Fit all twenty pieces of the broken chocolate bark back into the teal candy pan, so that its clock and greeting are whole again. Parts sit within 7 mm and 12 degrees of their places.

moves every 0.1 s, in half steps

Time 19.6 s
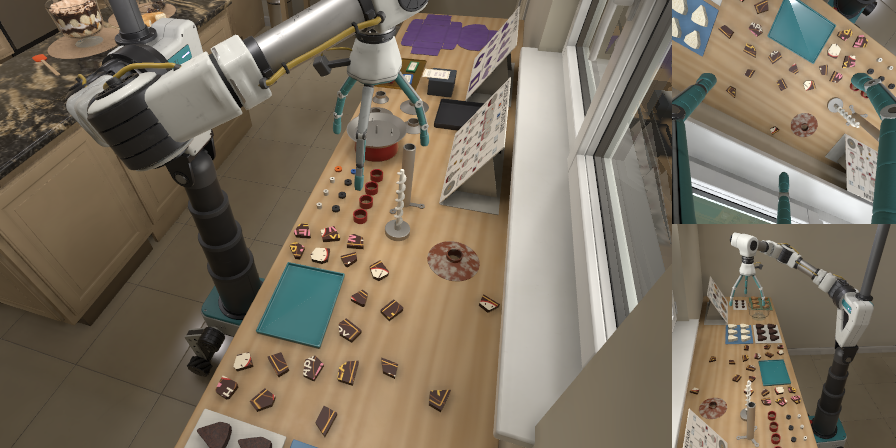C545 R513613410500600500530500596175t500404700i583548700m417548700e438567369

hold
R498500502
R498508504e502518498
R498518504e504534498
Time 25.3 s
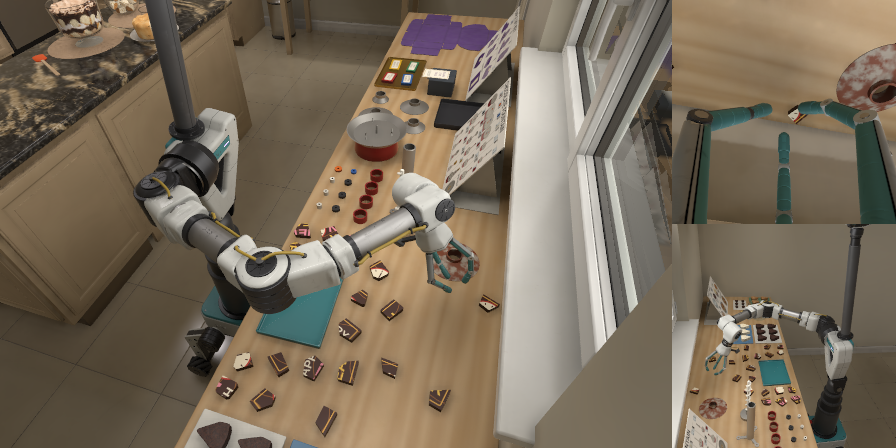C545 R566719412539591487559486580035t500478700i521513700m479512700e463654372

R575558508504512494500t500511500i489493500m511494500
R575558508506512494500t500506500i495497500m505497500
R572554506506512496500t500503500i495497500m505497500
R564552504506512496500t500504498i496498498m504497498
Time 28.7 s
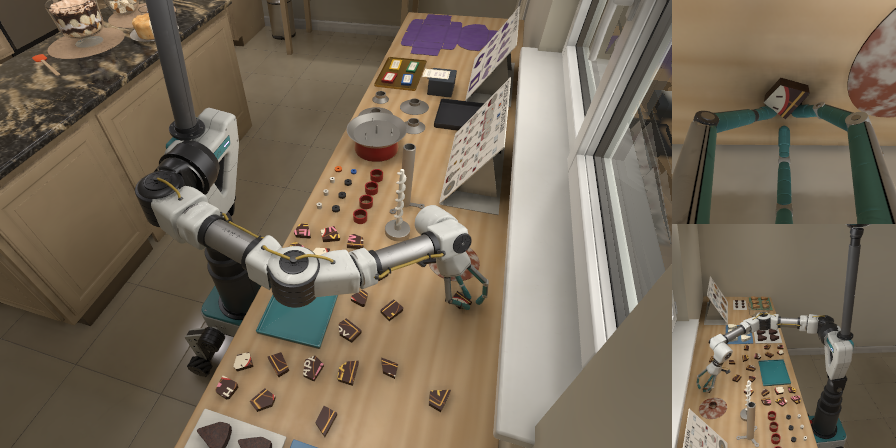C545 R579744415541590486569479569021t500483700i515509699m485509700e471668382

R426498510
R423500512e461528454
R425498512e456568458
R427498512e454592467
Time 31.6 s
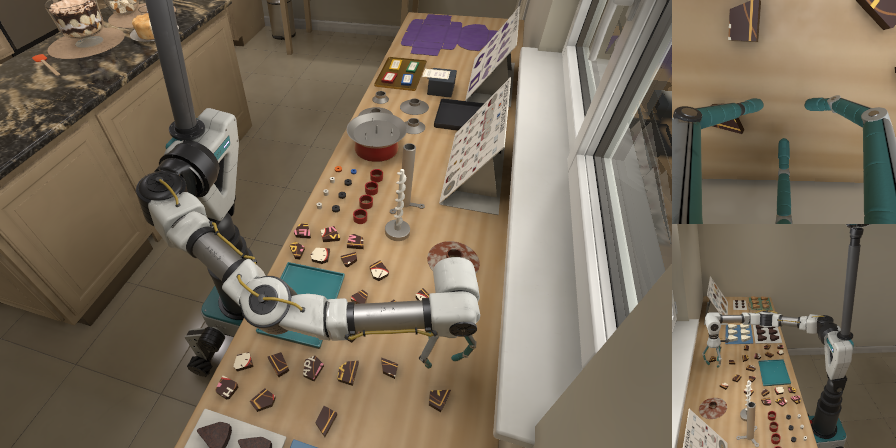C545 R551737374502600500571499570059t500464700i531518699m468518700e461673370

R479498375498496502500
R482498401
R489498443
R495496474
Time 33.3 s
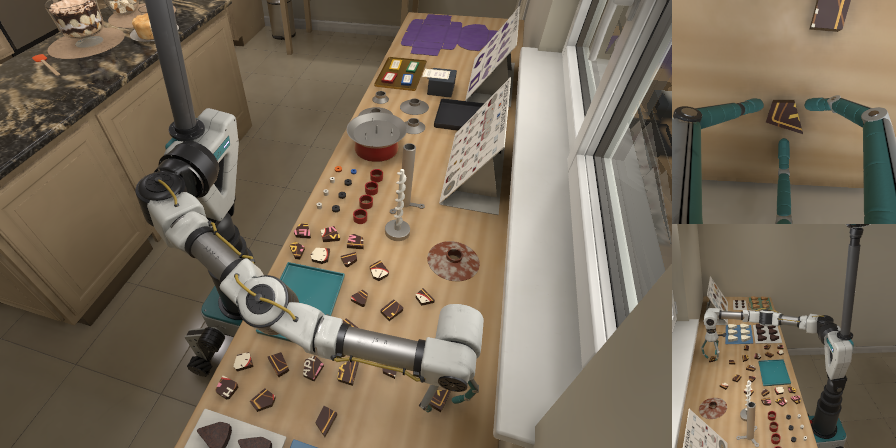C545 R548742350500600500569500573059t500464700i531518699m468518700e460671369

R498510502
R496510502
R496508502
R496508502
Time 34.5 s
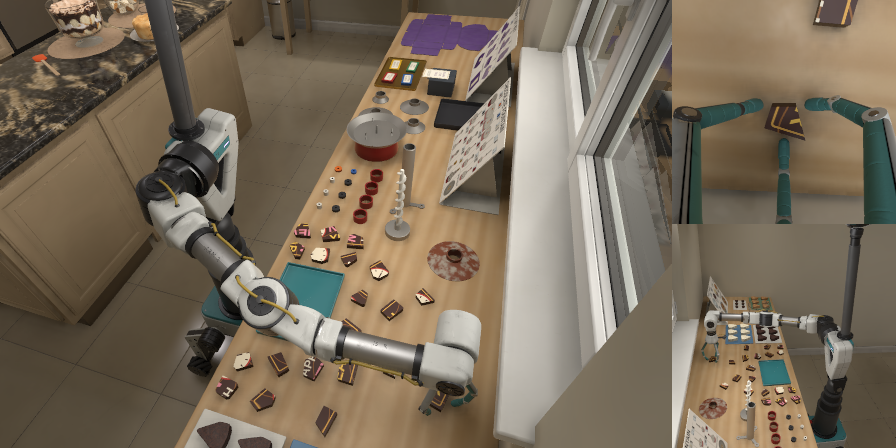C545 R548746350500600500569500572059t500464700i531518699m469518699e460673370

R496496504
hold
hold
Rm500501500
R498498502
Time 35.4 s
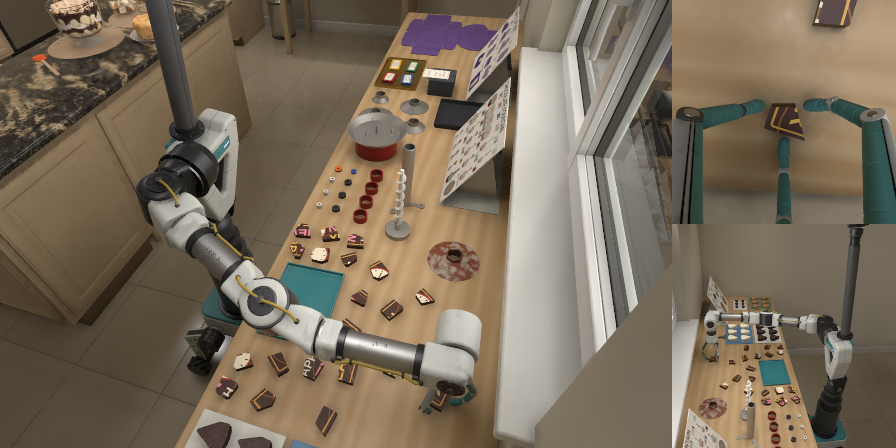C545 R548746350500600500569500572053t500468700i528517699m471517699e460673370

Rt500506500i496498500m504497500
Rt500506500i496498500m504497500
Rt500506500i496498500m504497500
Rt500506500i496497500m504498500
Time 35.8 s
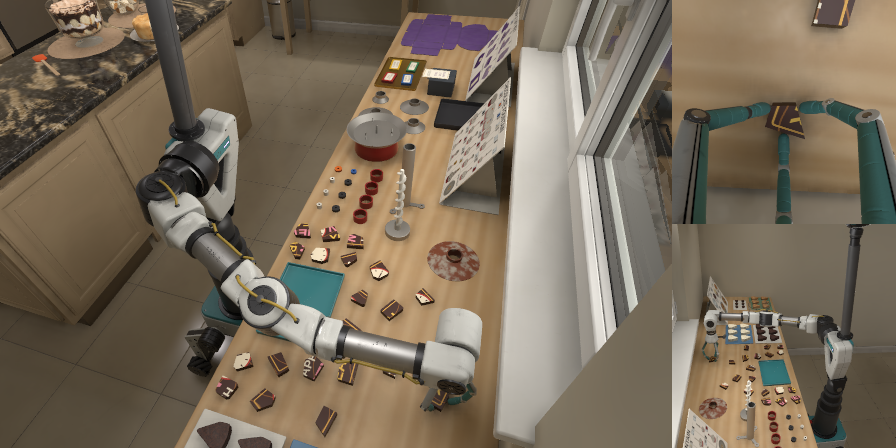C545 R548745351500600500569500572041t500475700i524514699m476514699e460673370

Rt500506500i496497500m504498500
Rt500501500i500499500m504498500
Rm504498500
R496486502t500506498i495497498m505498498
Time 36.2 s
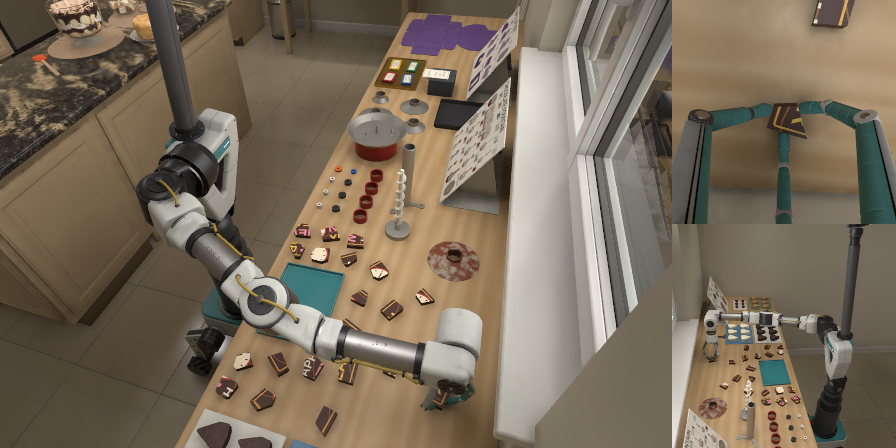C545 R548745351500600500569500572037t500477700i524514700m479512700e460673370

R496470502t500508498i492496498m505497498
R488458507500490498500t500507498m503498498
R475464515500470500500t500505499m503497499
R457472526500442500500m504497499
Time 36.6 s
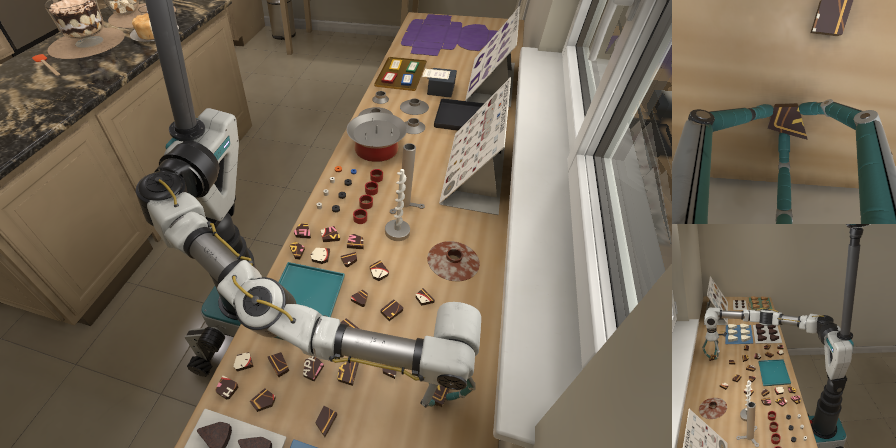C545 R547740351500600500564500576035t500479699i522514699m479513699e458671367

R440480538500416500500i494494498
R428484544500398500500
R423486549500388500500
R421488551500386502500m505497499
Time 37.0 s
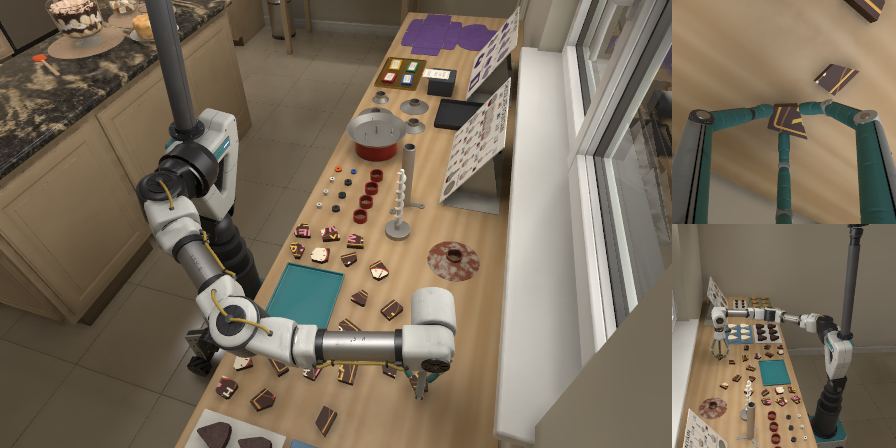C545 R536737358501600499514501599035t500478700i522514699m479512699e446673358

R421492551500386502500t500506498i493494498m506497498
R421492549502386502500
R421494549502386502500
R421496549502386502500m505496499
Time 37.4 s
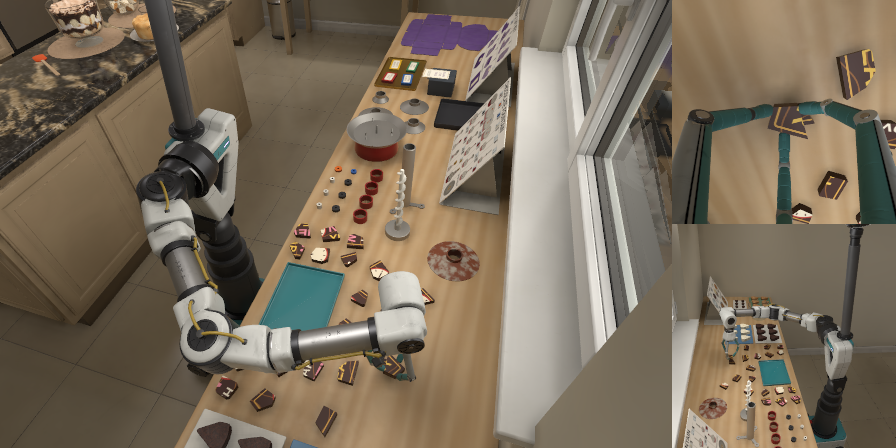C545 R523736366501600499448501585035t500479699i523513699m479512699e434674351

R423496549500386502500
R423496549500386502500
R421496549500386502500
R421498549500386502500
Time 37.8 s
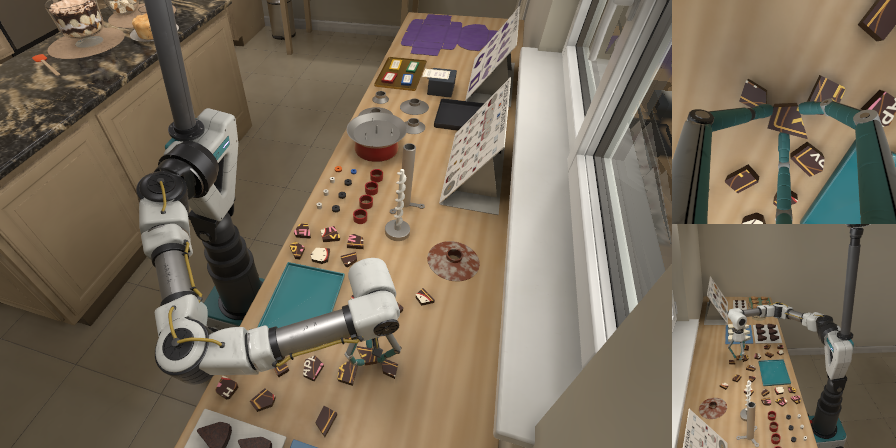C545 R509736374501600499406501533035t500479699i523513699m479512699e425674347

R421498549500386502500
R423498549500386502500
R423498549500386502500
R423498549502386502500
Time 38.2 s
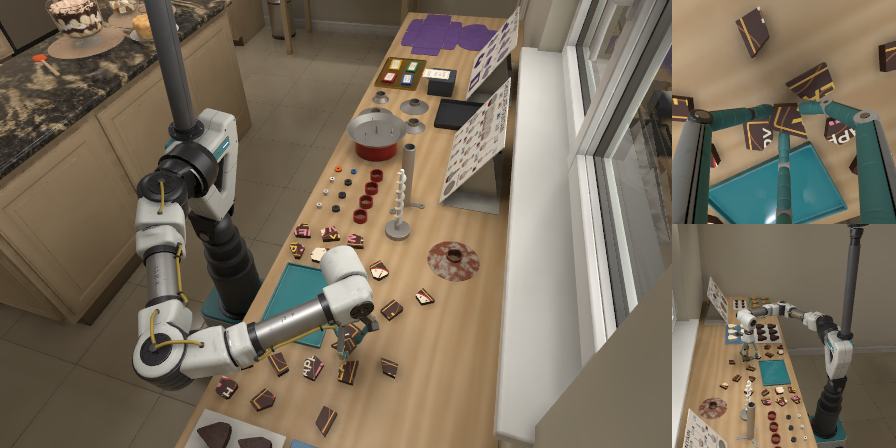C545 R496736382501600499406500465035t500479699i523513699m479512699e416674344

R421498549502384502500
R421498549500386502500e453488489
R421496549500386502500
R429496546500396502500
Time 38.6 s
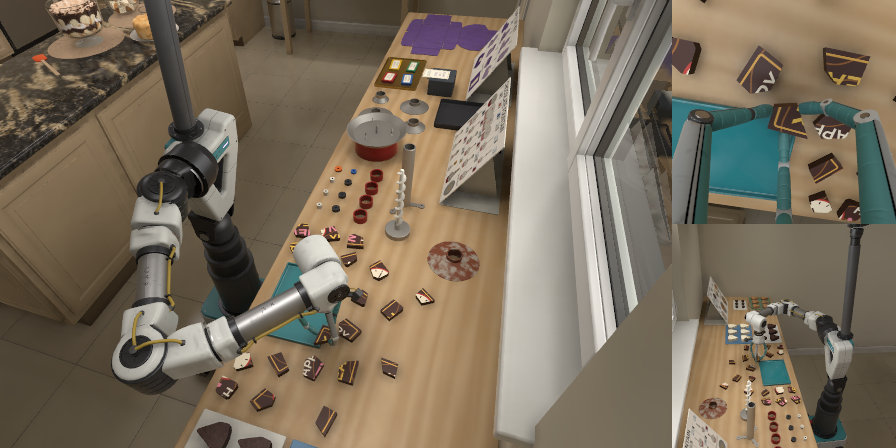C545 R482736390501600499450500414035t500479699i523513699m479512699e408672342

R440496538502412502500
R457496526500438500500
R479496515500466500500
hold
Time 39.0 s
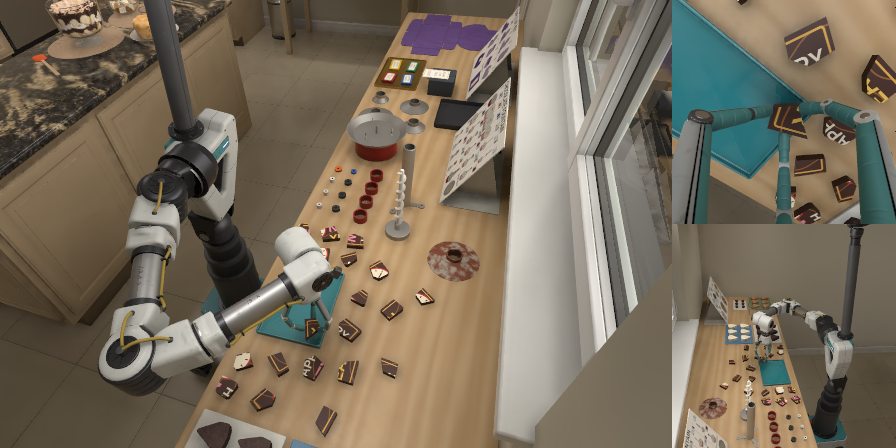C545 R474736395501600499490500400035t500479699i523513699m479512699e404671341

hold
R498498502
hold
R498498502
hold
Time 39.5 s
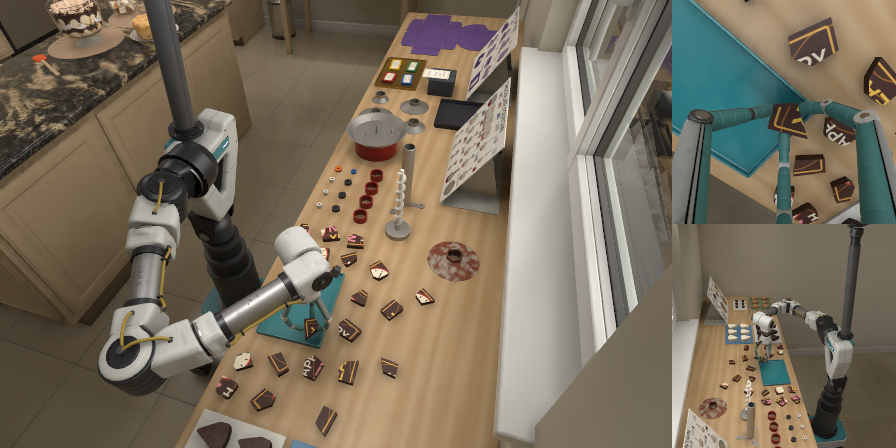C545 R474736395500600500491500400035t500479699i523513699m479512699e404671341

Re492492500
hold
R498498502e490482503
Re490482503
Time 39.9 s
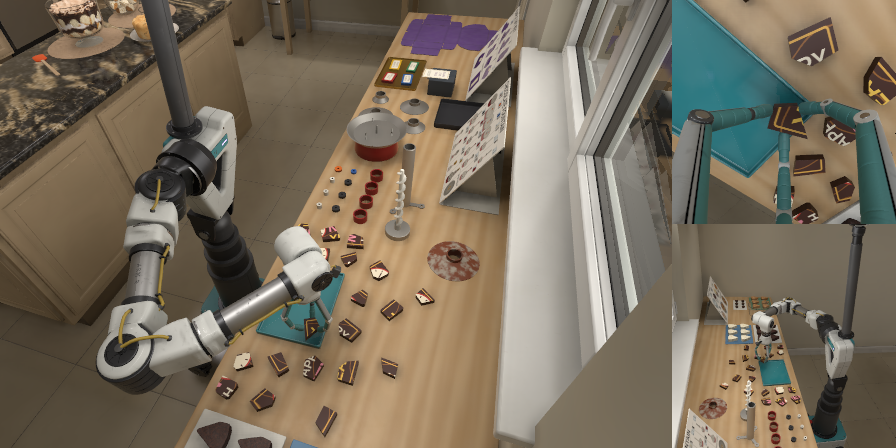C545 R474736395500600500491500400035t500479699i523513699m479512699e404670341

R500500502e488476505
Re490476505
Re488472505
Re488472505
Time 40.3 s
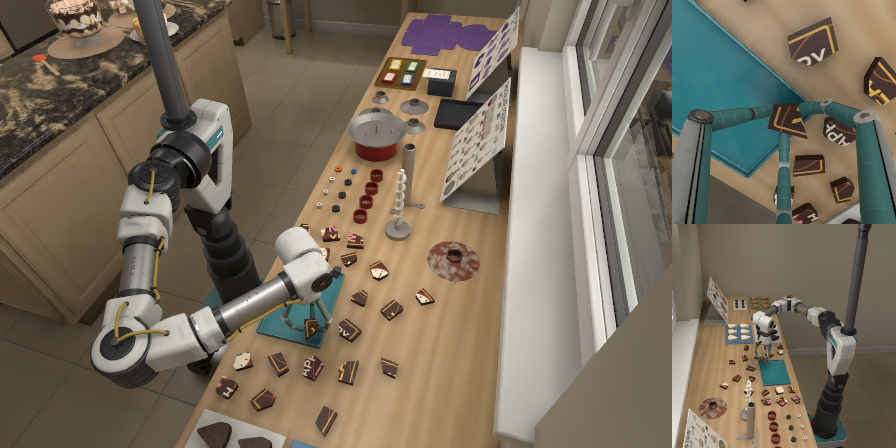C545 R474736395500600500491500400035t500479699i523513699m479512699e403666342

Re488468505
Re488468507
Re490464507
Re490462507
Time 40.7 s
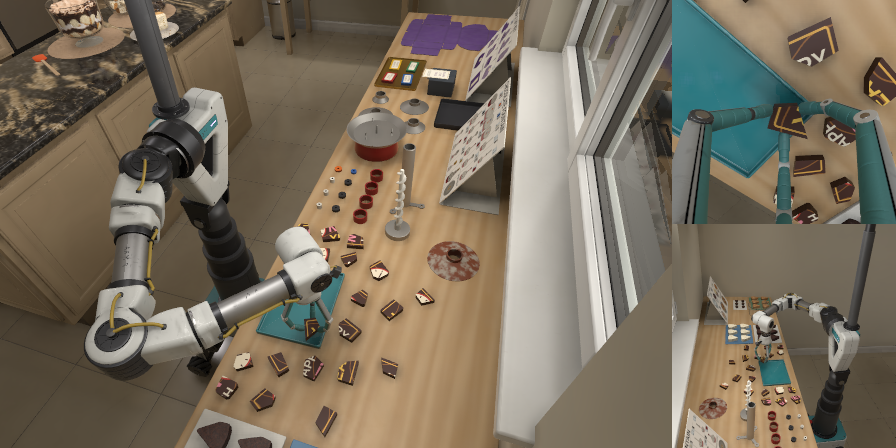C545 R474736395500600500491500400035t500479699i523513699m479512699e402660344

Re490462507
Re492462506
Re492464506
Re494464506
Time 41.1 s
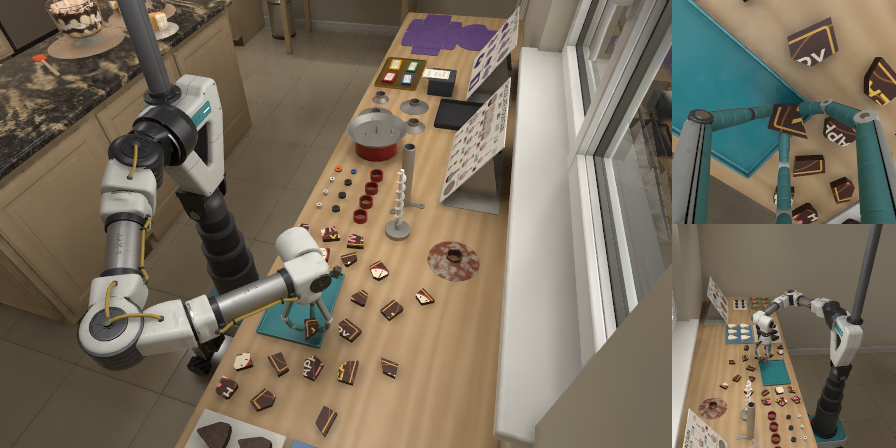C545 R474736395500600500491500400035t500479699i523513699m479512699e402654345

Re494464506
Re494464506
Re496464506
Re496466506
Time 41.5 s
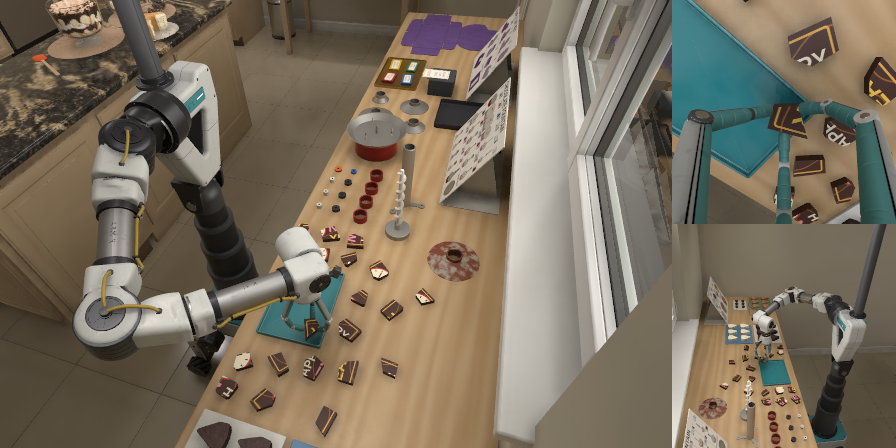C545 R474736395500600500491500400035t500479699i523513699m479512699e402648346

Re496466506
Re498464506
R498496502e498464506
Re500466506
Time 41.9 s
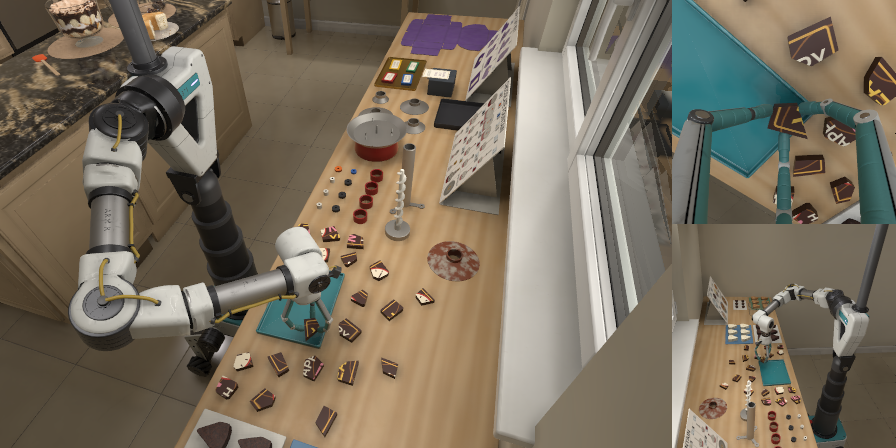C545 R474736395500600500491500400035t500479699i523513699m479512699e402642348

Re498468506
Re500468506
Re500470506
Re500476504
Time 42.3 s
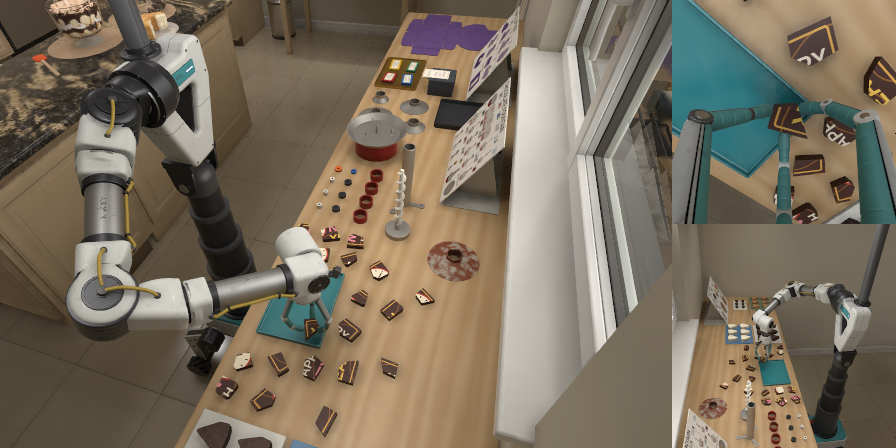C545 R474736395500600500491500400035t500479699i523513699m479512699e403636349

Re498480504
R498496502
Re498488502
hold
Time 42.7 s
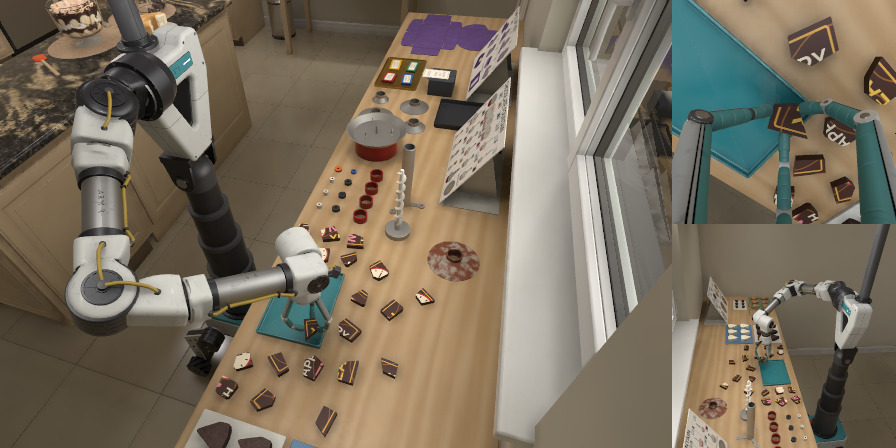C545 R474736395500600500491500400035t500479699i523513699m479512699e403634350

hold
hold
hold
R484494505500482500500
R466494508500462500500
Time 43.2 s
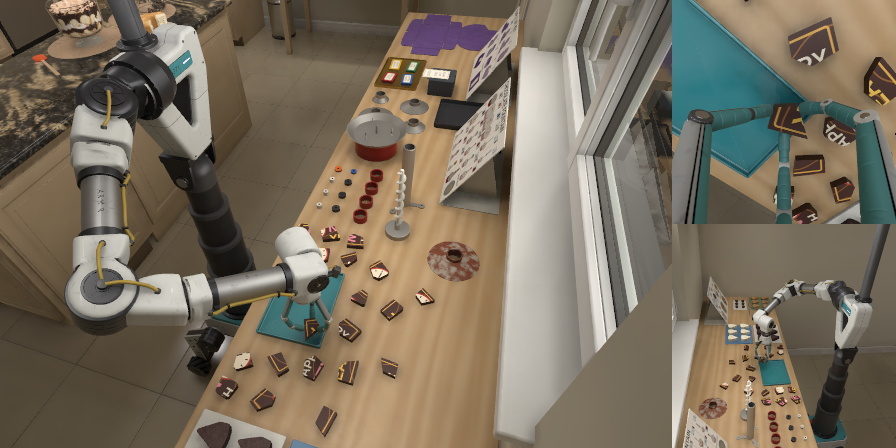C545 R473736395500600500493500400035t500479699i523513699m479512699e403633350

R445494511500436500500
R429496512500420500500
R419496515500408502500
R417496515500404502500
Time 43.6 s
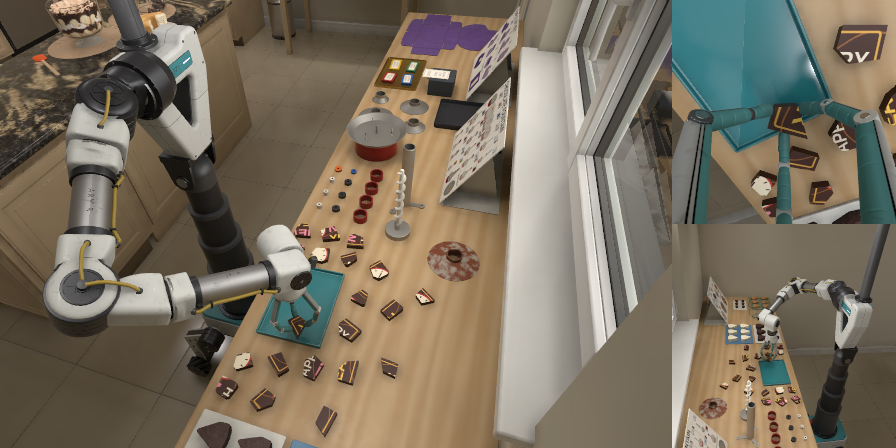C545 R464736397501600500529500404035t500479699i523513699m479512699e396630347

R415498517500402502500
R419500515500404500500e451472491
R429504514500416502500
R445506511502436502500
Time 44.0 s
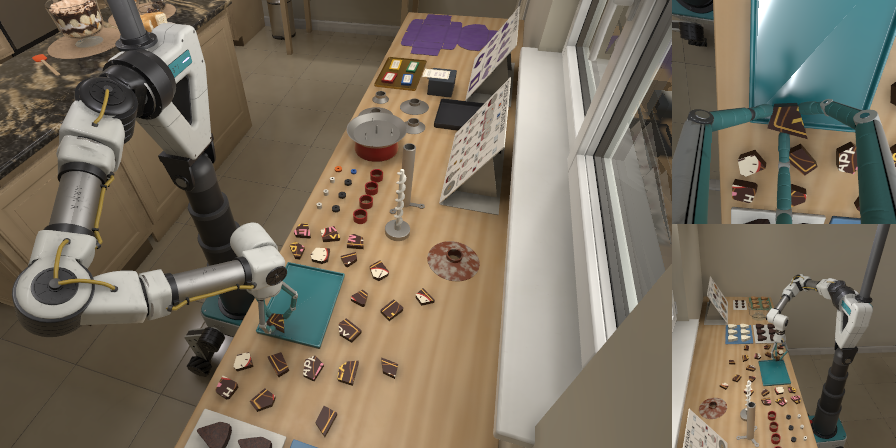C545 R449736399500600500581500441035t500479699i523513699m479512699e389626346

R466504508502460502500
R482502505
hold
hold
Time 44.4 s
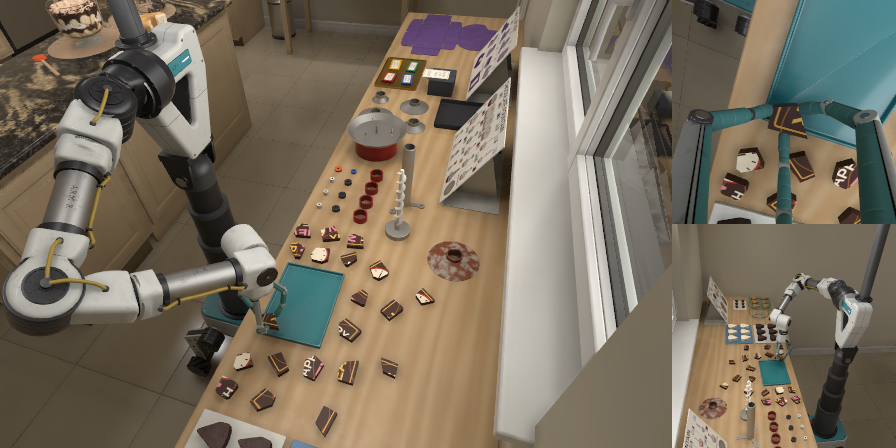C545 R444737400500600501590501456035t500479699i523513699m479512699e386625345

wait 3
R500496502
R500496502498500498500
hold
R500498502i492495498m506497498
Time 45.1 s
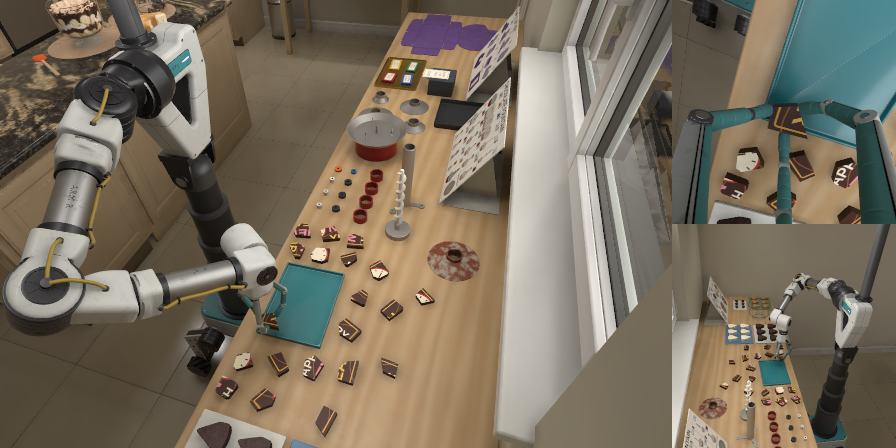C545 R444737400500600500590500456035t500479699i523513699m479512699e386625345

hold
hold
R494502504500504500500t500505499i493495498m505498499
R490506507500508498500t500504499i494495498m504498499
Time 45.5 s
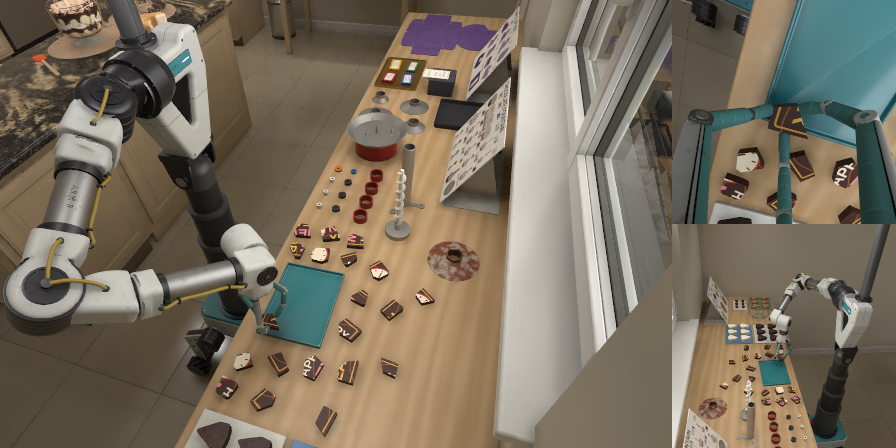C545 R444737400500600500589500455035t500479699i523514699m479513699e386625345

R492508506498508502500
R496510506496504506500
R502514506493502512500
R504520508491500515500
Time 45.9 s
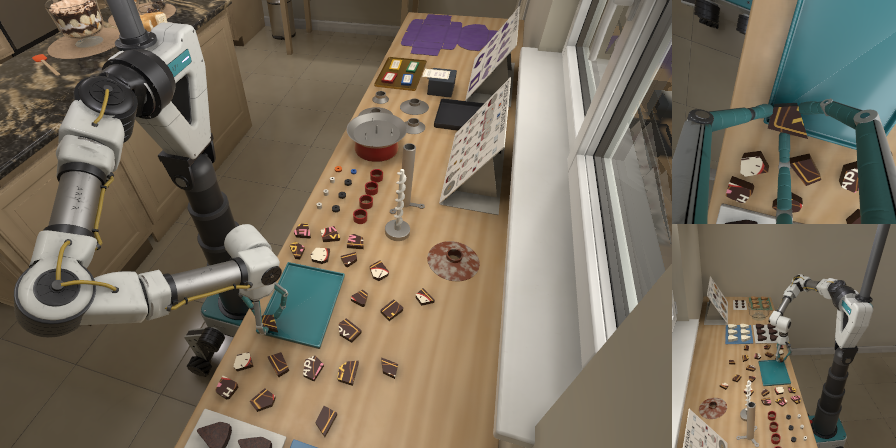C545 R443739400497600498588502452035t500478699i523513699m479513699e389627346

R504518506491500515500
R504512506493500512500
R500504504
R498500502
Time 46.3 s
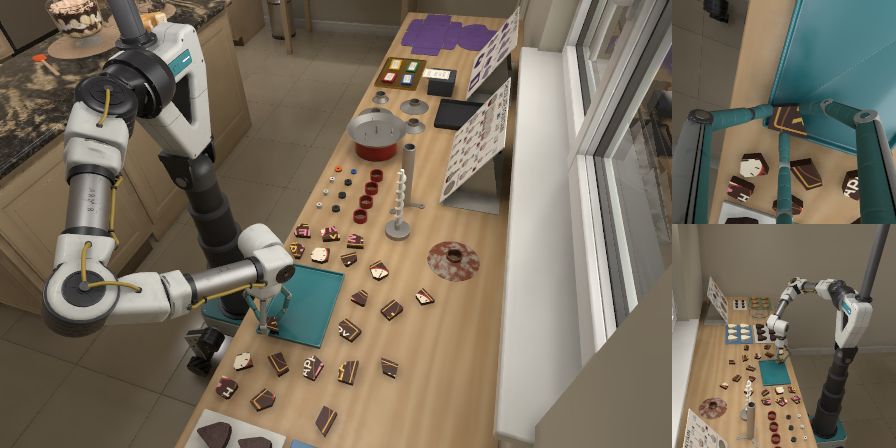C545 R444742401489599494588507452035t500478699i523513699m479513699e396631348

R496498500
R496498500
hold
hold
R498498502t500503499i495497498m503498499
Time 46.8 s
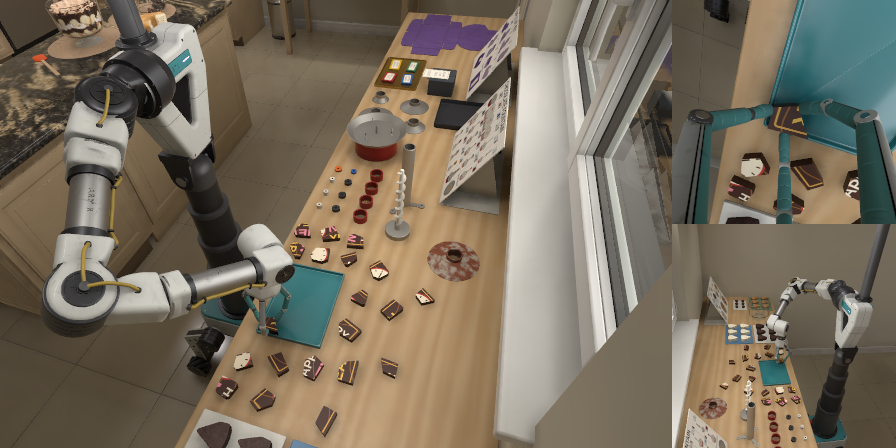C545 R443742400489599494588507452035t500478699i523513699m479513699e396631348

R498500502t500501500i498499500m501499500
Rt500499500i501500500m499500500
Rt500499500i501501500m499501500
R498494502t500498500i502501500m498501500
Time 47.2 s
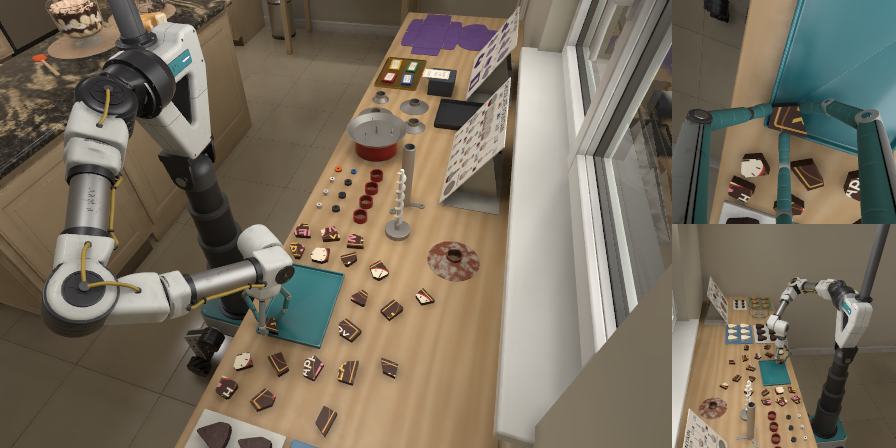C545 R443743400489599494588507452038t500477699i524514699m478513699e396631348

R498490502t500497500i502501500m498502500
R498478502502500496500t500493500i505502500m495503500
R502470500506500492500t500488500i509505500m490505500
R519472489505506490500t500486500i510506500m489506500
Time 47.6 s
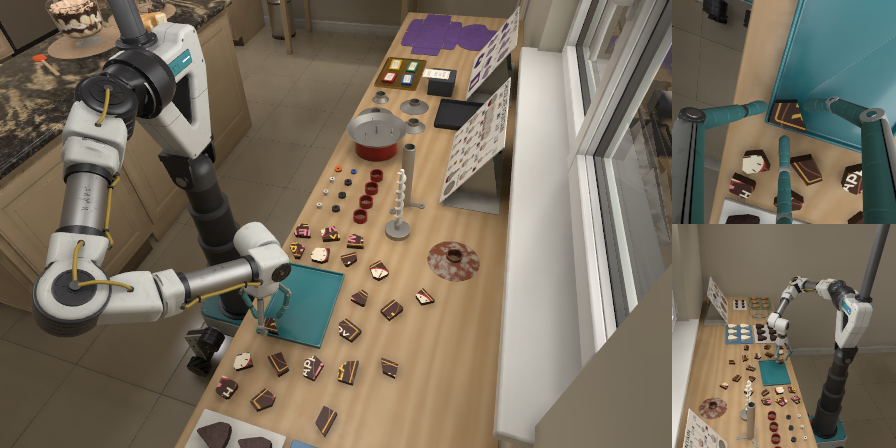C545 R444739400492600496588505452056t500467699i531518699m471517699e393629347

R542480472503514490500i506504500m492504500
R573488454504524492500i502501500
R596492436504532492500t500499500
R612492429504536492500
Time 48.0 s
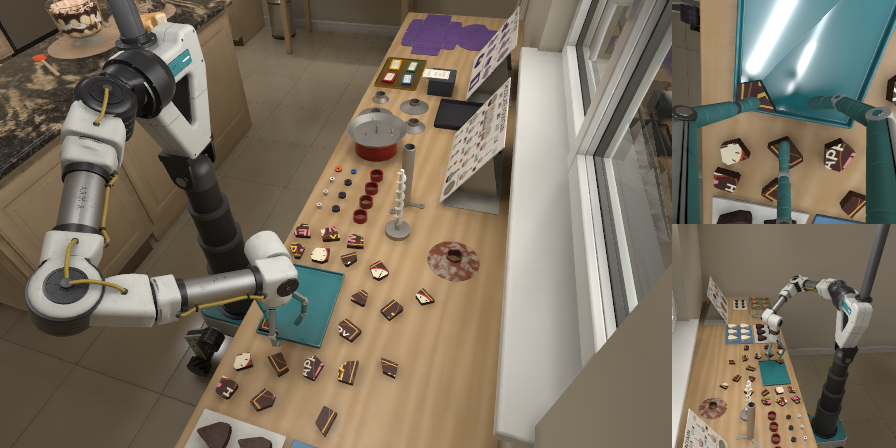C545 R457738392497600499580502440067t500460699i535520699m465520699e393628346

R616494425502538494500e538502506
R620496425502538494500e549506509
R620498425500538496500
R618502427500538496500
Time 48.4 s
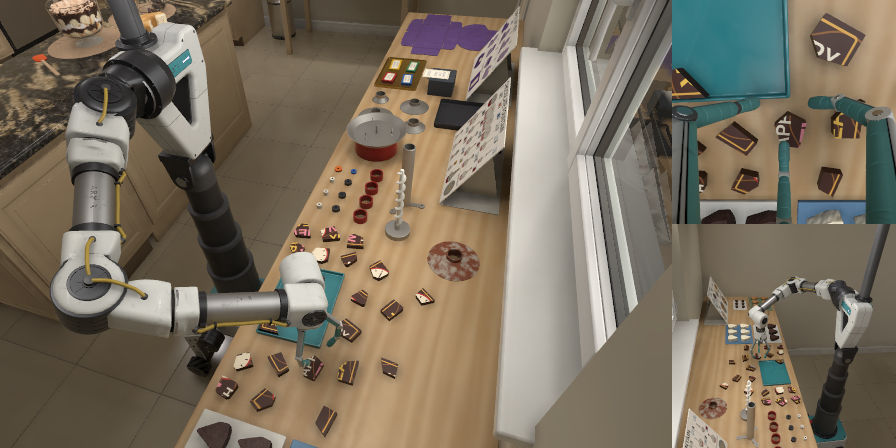C545 R478737378499600500564501423067t500460699i535520699m465520699e401629348

R614504429500538498500
R599508440498532498500
R577510451498524498500
R547506473498514498500
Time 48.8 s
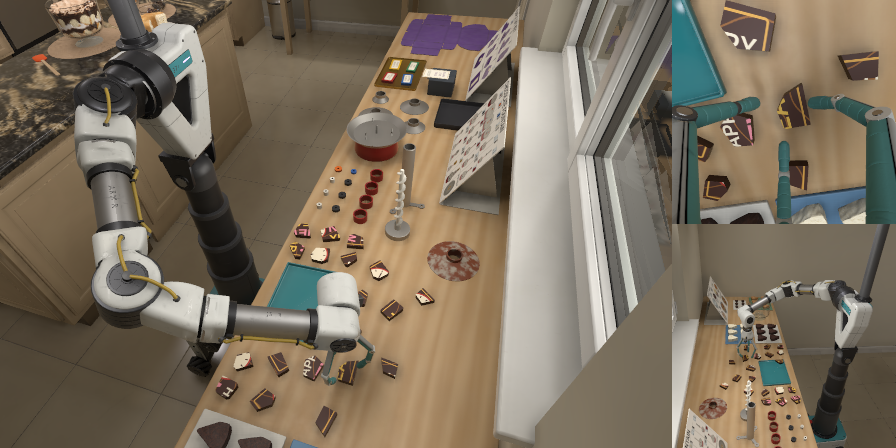C545 R495739368499600501549501413067t500460699i535520699m465520699e413632352

hold
R504498500
hold
hold
R496512500t500503500i498499500m502499500
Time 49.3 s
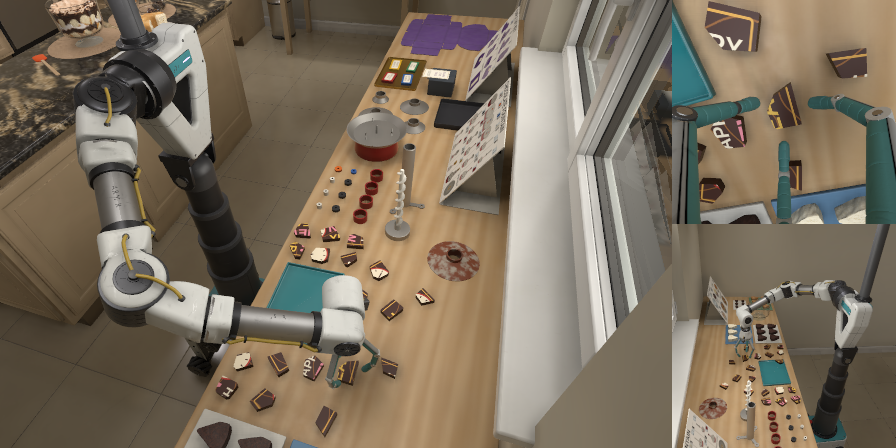C545 R496740367499600500548501412067t500460699i535520699m465520699e415633353

R496524500t500505500i496498500m504498500
R496528500t500505500
R498522502t500505500i496497500m504497500
Rt500505500i496497500m504497500
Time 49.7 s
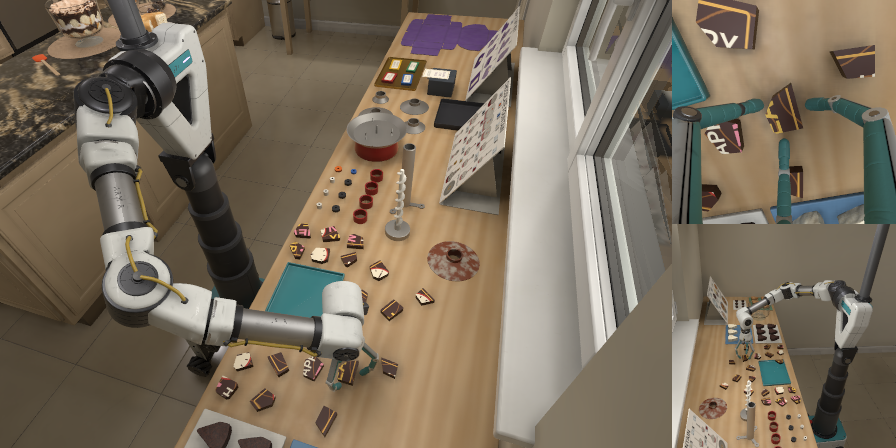C545 R496744366499600500548501412058t500465699i531518699m469518699e415635354

Rt500505500i496497500m504497500
Rt500505500i496498500m504498500
Rt500505500i495498500m504498500
Rt500505500i495498500m504498500
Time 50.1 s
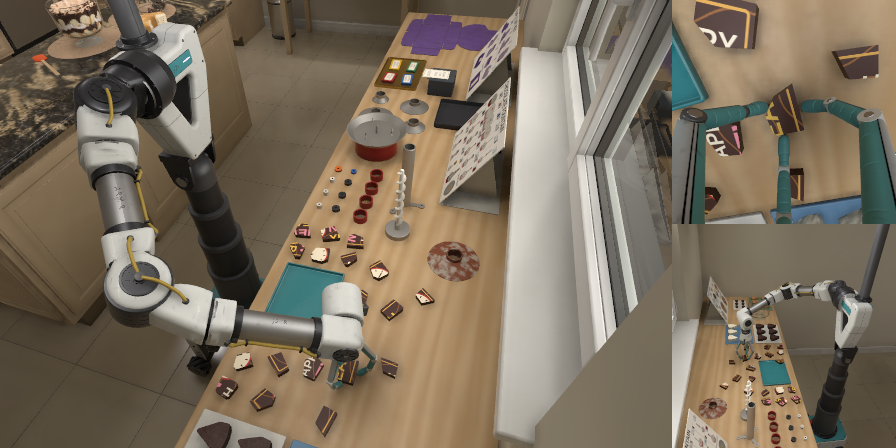C545 R496745366500600500548500412046t500472699i526515700m474515699e415635354

R498494502t500505500i496498500m504498500
R498480502t500500499i500499500m504498500
R496464504500504498500t500503499i495497499m504497499
R489460513500522498500t500506499i492495498m507496498
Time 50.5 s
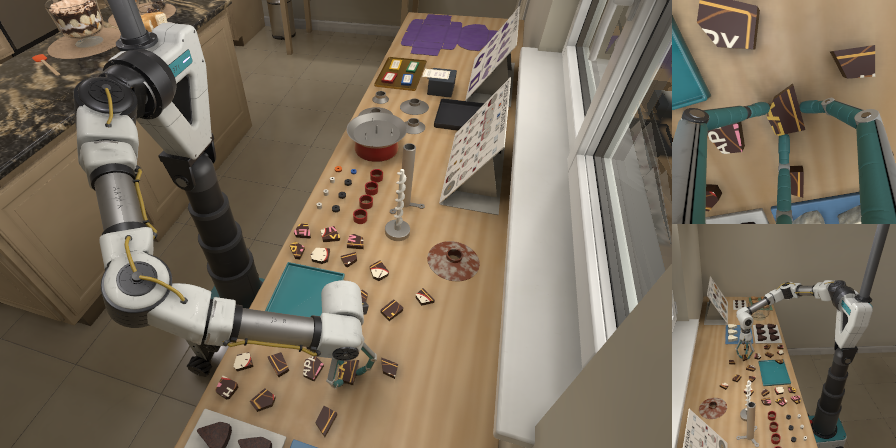C545 R496742366500600500547500412042t500473699i525514700m476514700e415634354

R475466523500544500500m506496498
R460474538500572500500t500506499
R449480551500594500500
R439484558500608500500
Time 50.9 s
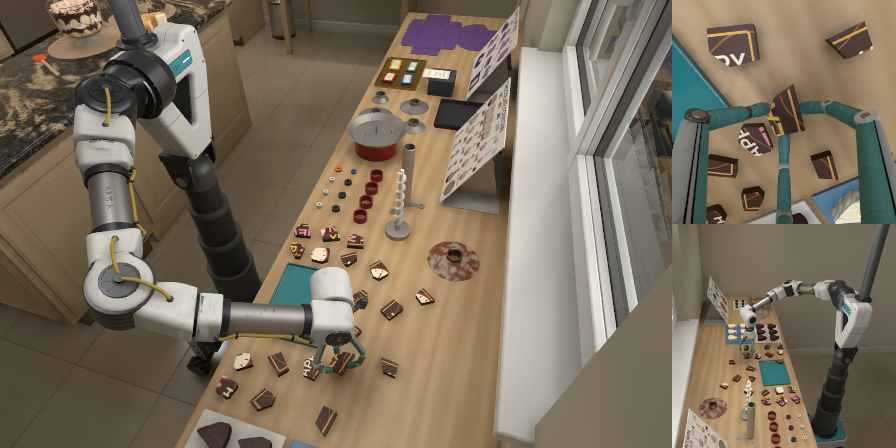C545 R492738370500600500520500402041t500474700i524514700m477514699e409632351

R437488560500614502500
R437490560500616502500e465496490
R437492560500616502500e467494490
R437494562500616500500
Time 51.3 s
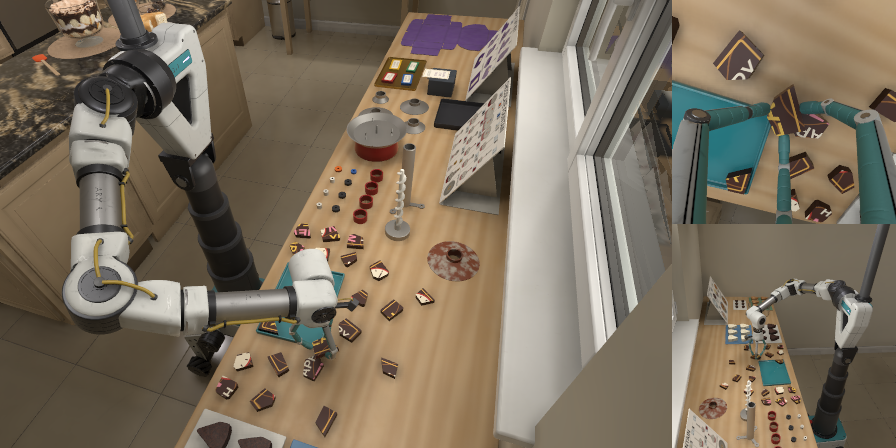C545 R481736380500600500455500411041t500475700i524514700m476514699e403631349

R437494560500616500500
R439496562502616500500
R437498560502616502500
R437500560500616502500
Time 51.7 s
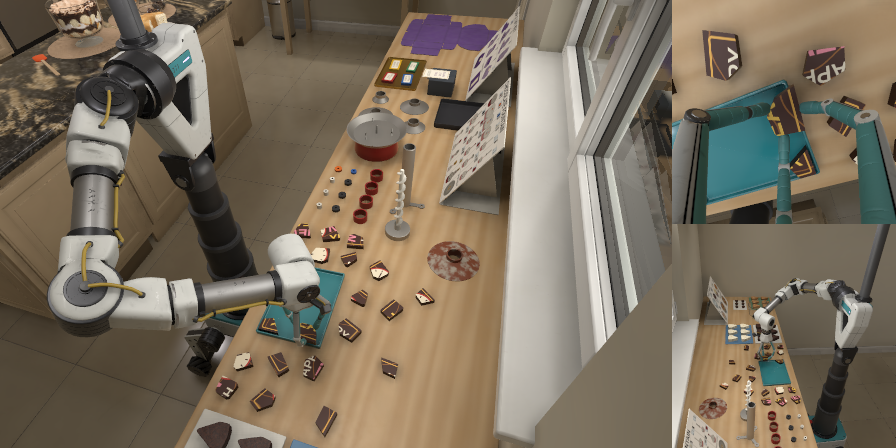C545 R469736392500600500405500469041t500475700i524514700m476514699e398632348

R437500560500616502500
R439500560500616500500
R439500560500616500500
R437502560500616502500e480510501
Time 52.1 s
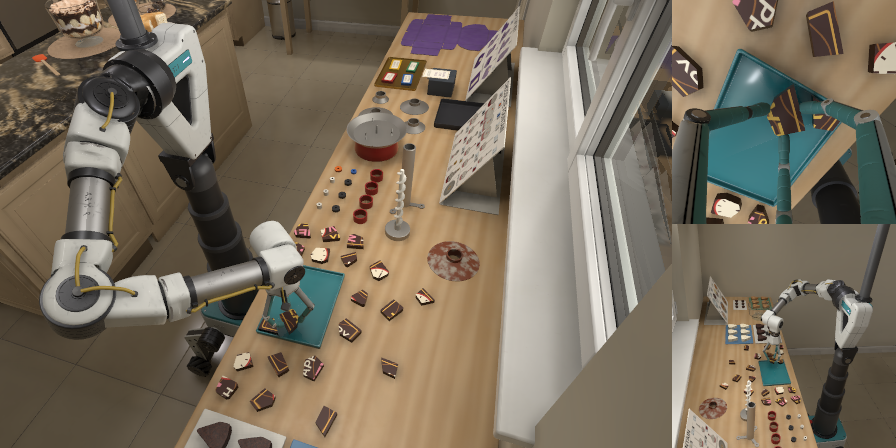C545 R459736402500600500407500537041t500475700i524514700m476514699e393635348

R439502560500614502500
R449502551500598502500
R460502542500578500500
R475502525500548500500
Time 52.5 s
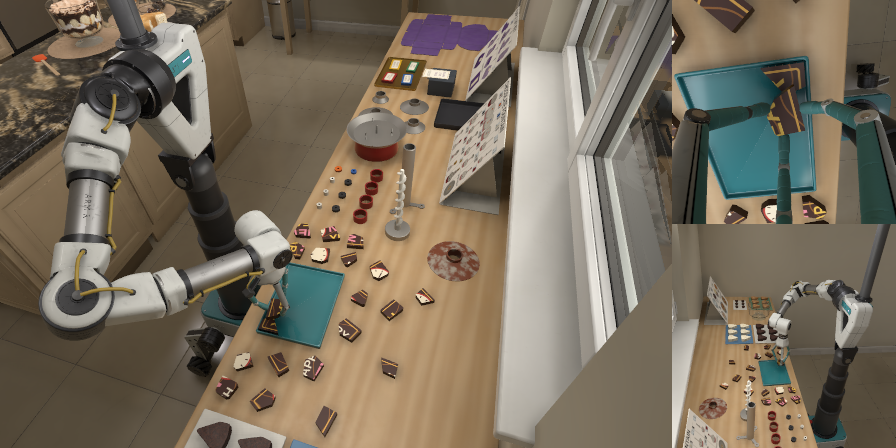C545 R449737410500600500444500583041t500475700i524514700m476514699e391637349

R487500513
hold
hold
hold
R500504504500498504500
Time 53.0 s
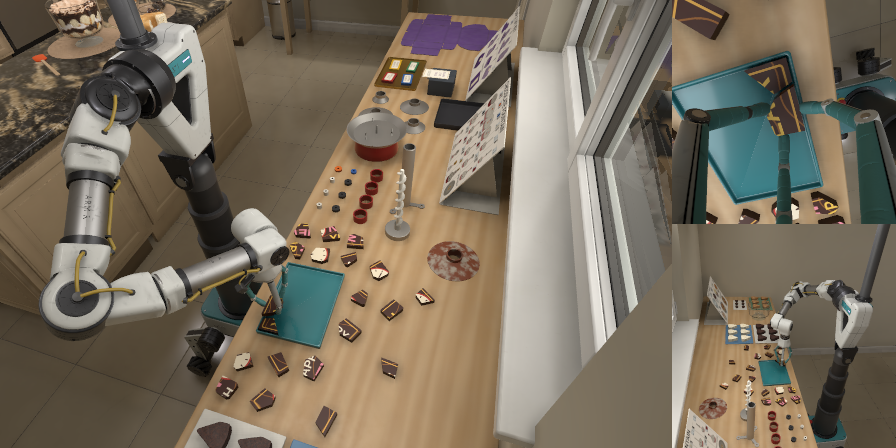C545 R448737412500600500453500588041t500475700i524514700m476514699e391638349

R502512506500498508500
R504520506501498510500
R504524504501500512500i493494497
R502520504501500510500
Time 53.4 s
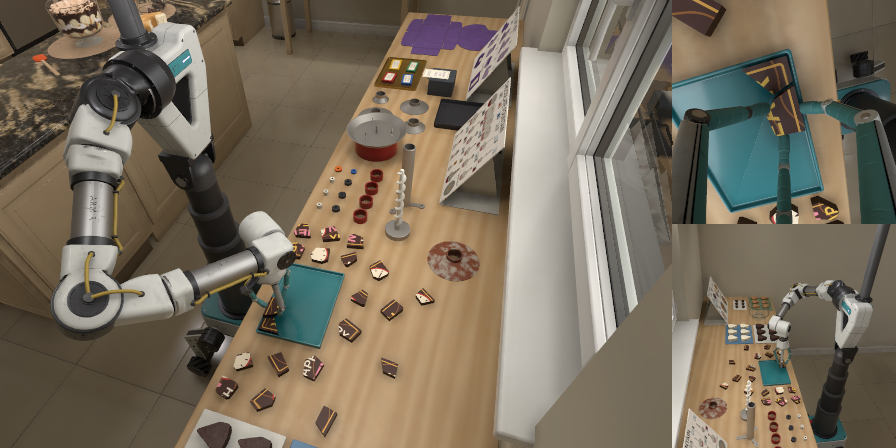C545 R448741412495600501452497588041t500474700i524514700m476514699e394641351

R500514502498500508500
R500506500
R498500498
R496498496500500502500
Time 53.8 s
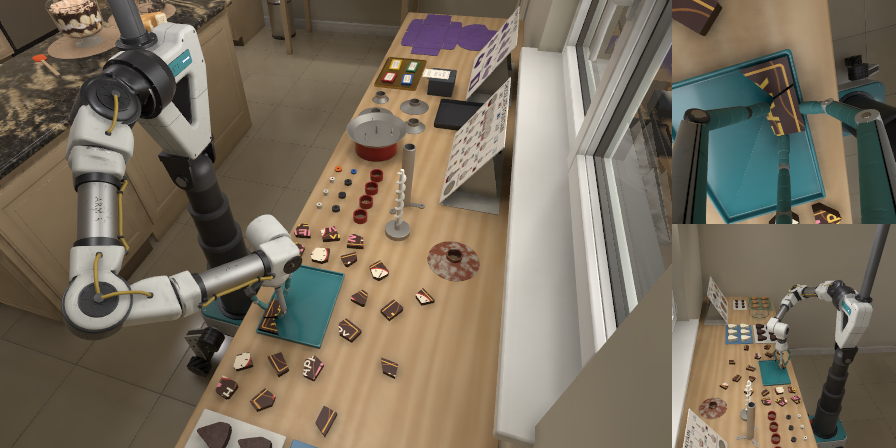C545 R448743412491600501452495588041t500474700i524514699m476514699e396642352

hold
Ri494495498
hold
R498498502
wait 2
